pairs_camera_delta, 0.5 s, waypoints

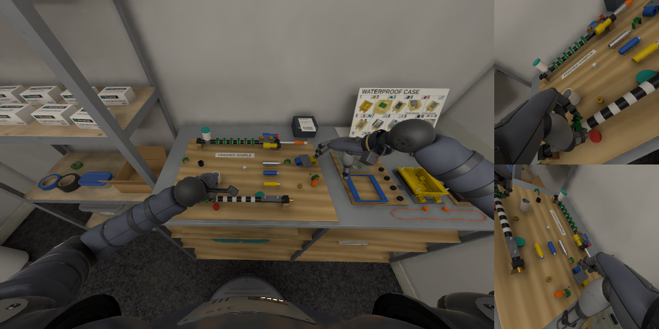R 282 4 556, 0 64 77, -56 -63 53, 96, tips 15 -12 123, 21 106 124, 4 106 125, -13 107 122, -28 104 102. L -121 111 618, 0 64 77, -2 77 -64, 14, tips 15 -26 124, 15 -65 126, 7 -45 63, -10 -42 56, -22 -42 51. Base. Head 0 50. Camera 630, 0 -64 -77

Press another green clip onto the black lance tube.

R: position x=+0 y=+0 z=+0 thumb thumb_x=+0 thumb_y=+0 thumb_z=+0 index index_x=+0 index_y=+0 index_z=+0 ring ring_x=+0 ring_y=+0 ring_z=+0 | L: position x=+0 y=+7 z=+9 rotation rx=+0.5 ry=-1.1 rz=-0.5 grip=-14 thumb thumb_x=+1 thumb_y=-13 thumb_z=-3 index index_x=+2 index_y=+12 index_z=-3 middle middle_x=+0 middle_y=+0 middle_z=+0 ring ring_x=+0 ring_y=+0 ring_z=+0 little little_x=+1 little_y=+1 little_z=+1 | base forward=+0 left=+0 turn_left=+0.0 | head pan=+0.2 tilt=+0.0
